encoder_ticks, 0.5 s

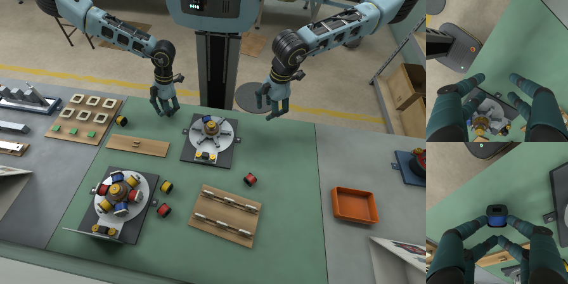R joints 99 34 -124 128 65 -71 39, 366 -129 36, 21 -12 -97, 49 87 0, 27, tips 18 -21 130, 19 22 131, -19 6 126, -19 -4 126. L joints 108 72 -117 133 87 -79 -84, 354 245 116, 0 0 -100, 82 58 0, 38, tips 19 27 131, 19 -27 131, -19 -27 131, -19 27 131. Torso joints 686. Base. Camera 839 146 647, -52 -9 -85, -19 98 0
3170,2440,638,3502,2784,1236,2489,27,18,-21,130,19,22,131,-19,6,126,-19,-4,126,3281,2866,713,3564,3038,1150,1087,38,19,27,131,19,-27,131,-19,-27,131,-19,27,131,686,0,0,2048

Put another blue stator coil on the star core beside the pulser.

3255,2351,761,3405,2968,1224,2233,13,18,2,121,19,-14,113,-19,-15,114,-19,15,113,3282,2867,714,3564,3041,1148,1086,39,19,27,132,19,-27,131,-19,-27,131,-19,27,131,685,0,0,2048
